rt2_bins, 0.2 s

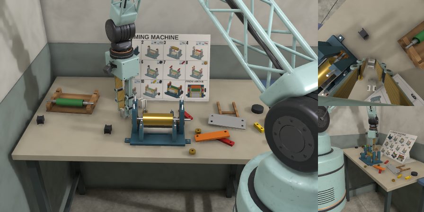R 479 -639 867, 0 -1 -100, 64 -77 1, 40. Base. Camera 319 509 1627, 1 -84 -55, -100 -2 1

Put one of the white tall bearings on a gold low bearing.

0 128 128 128 128 128 128 231 128 128 128
